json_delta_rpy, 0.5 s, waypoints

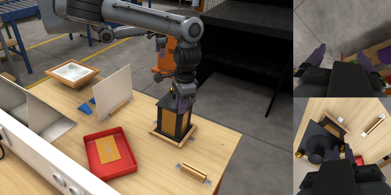R 379 -603 173, -1 0 -100, -1 -100 0, 19. L 556 213 2, 0 0 -100, 0 -100 0, 94. Base. Camera 107 -1183 684, 19 78 -59, 97 -25 -1

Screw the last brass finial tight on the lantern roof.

{"right": {"position": {"x": 1.8, "y": 0.6, "z": 0.9}, "rotation": {"roll": 0.0, "pitch": -0.3, "yaw": -56.8}, "grip": 0.36}, "left": {"position": {"x": 0.5, "y": 0.3, "z": 0.1}}, "base": {"forward": -0.1, "left": 0.0, "turn_left": 0.0}}
